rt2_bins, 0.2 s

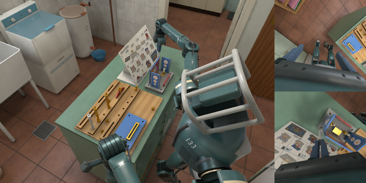R 116 -799 221, 0 0 -100, -25 97 0, 7. L 391 145 400, 0 0 -100, 0 -100 0, 110. Base. Camera 331 391 1108, -3 -66 -75, -100 5 -1

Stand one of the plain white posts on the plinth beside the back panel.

0 122 128 122 128 128 128 255 128 128 128 128 128 128 0 128 128 128
